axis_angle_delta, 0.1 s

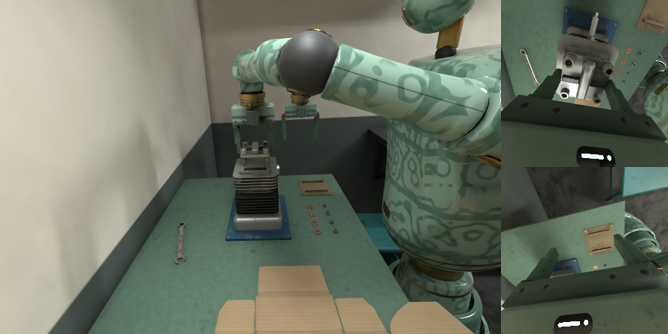R 398 -297 181, 0 0 -100, -99 -16 0, 104. L 516 -10 224, 0 0 -100, -99 -14 0, 80. Base. Camera 380 678 458, 20 -90 -38, -98 -19 -6

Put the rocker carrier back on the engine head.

right position: 0.0 0.0 0.0
left position: 0.0 -0.1 -0.2; gripper: 6.9
base: 0.0 0.0 0.0
